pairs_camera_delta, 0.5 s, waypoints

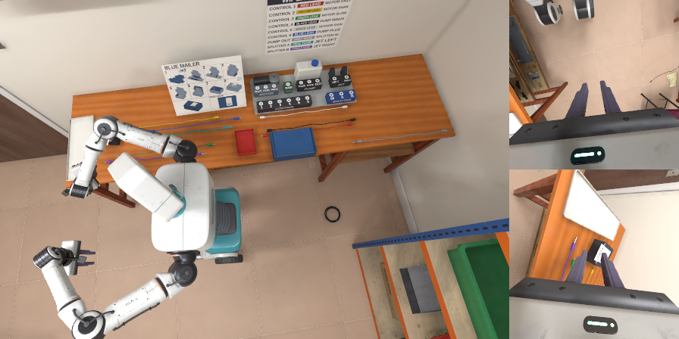R -813 -30 1339, -32 -45 83, -28 -79 -54, 34. L -717 389 1177, 0 32 95, 7 94 -32, 30. Base. Camera 2217, 0 -32 -95

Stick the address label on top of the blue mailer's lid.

R: position x=-24 y=-79 z=+67 rotation rx=+0.5 ry=+8.6 rz=+26.7 | L: position x=+0 y=+0 z=+1 rotation rx=+0.0 ry=+0.1 rz=+0.0 | base forward=+0 left=+0 turn_left=+0.0
